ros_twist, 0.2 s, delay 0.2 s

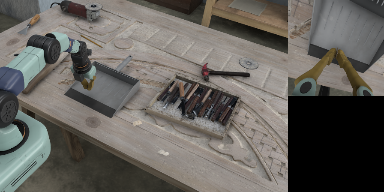R 498 101 706, 23 5 -97, 12 -99 -2, 2. Camera -173 -496 1488, 65 33 -68, 50 -86 7

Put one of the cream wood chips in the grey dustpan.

twist: {linear: {x: 0.041, y: 0.017, z: -0.051}, angular: {x: 0.16, y: -0.47, z: -0.13}}
gripper: {position: 0.000}
